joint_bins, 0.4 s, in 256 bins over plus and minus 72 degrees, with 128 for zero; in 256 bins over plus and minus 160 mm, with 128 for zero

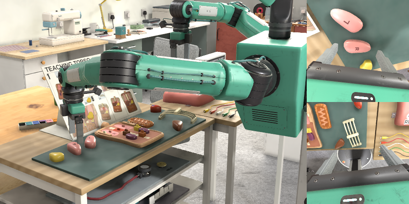R joints 111 40 -89 114 -69 97 -104, 480 -141 1035, 0 0 -100, 0 -100 0, 110. L joints 107 50 -119 89 -77 75 86, 641 357 849, -1 -1 -100, -79 62 0, 99. Torso joints 519. Camera -296 1529 1411, 46 -84 -29, -88 -47 0

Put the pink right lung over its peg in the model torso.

128 128 128 128 128 128 128 255 127 128 128 127 127 126 129 228 128
